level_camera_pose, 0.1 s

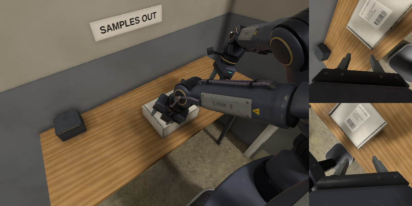R 245 460 530, -30 95 -8, 2 10 100, 73. L 1 470 363, -36 88 31, 82 45 -34, 59. Base. Camera 650, -4 73 69, 100 5 0
R561615383470595492502510600073 L500618341464588531582545466059 B500500500

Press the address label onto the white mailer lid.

R566612381473596494515510598077 L495615334466591524589539477072
